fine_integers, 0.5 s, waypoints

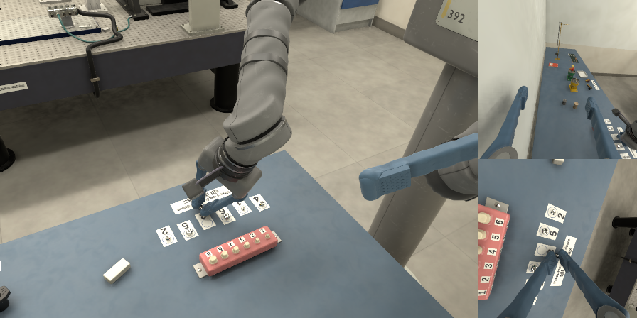R 650 -72 21, 17 -36 -92, 45 -80 39, 6. L 646 304 345, 90 -11 -41, -14 -99 -5, 124. Camera 865 368 558, -42 -64 -65, -86 50 6
65009,-7187,2131,26536,6825,1013,581,64633,30353,34525,26004,-2216,16832,12400

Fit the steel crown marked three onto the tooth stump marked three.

64881,-7202,1903,26434,5897,1290,791,64630,30350,34529,26002,-2218,16833,12400
